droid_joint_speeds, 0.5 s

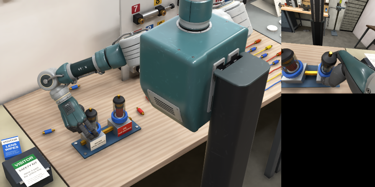R joints 57 -7 -87 35 -88 103 79, 423 44 79, -20 -41 -89, -90 44 0, 52, tips 15 12 124, 24 79 125, 7 79 125, -10 41 57, -21 40 52. Torso joints 858. Base. Camera -480 708 1136, 55 -55 -63, -71 -71 1

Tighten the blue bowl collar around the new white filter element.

[-0.27, 0.80, 0.37, 0.96, 0.25, -0.94, 1.44, 0.62, 0.001, 0.008, -0.002, -0.002, -0.004, 0.000, -0.001, -0.006, -0.002, -0.002, 0.005, -0.001, -0.001, 0.003, -0.001, -0.003, 0.000, 0.000, 0.000]
